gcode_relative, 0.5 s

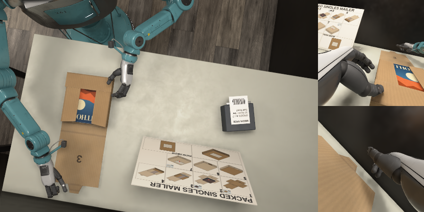R 831 -270 11, 49 -8 -87, 85 -14 50, 0, tips 64 95 80, 23 72 101, 5 75 107. L 515 67 56, 24 -79 -57, -97 -15 -21, 45, tips 16 -16 125, 21 -77 125, 4 -77 125. Base. Camera 723 209 1160, -7 2 -100, 29 96 0

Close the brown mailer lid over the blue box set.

T1 G91 G1 X0.1 Y0.3 Z-23.1
T2 G91 G1 X0.0 Y0.0 Z0.0 A0.0 B0.0 C0.0 S44.4
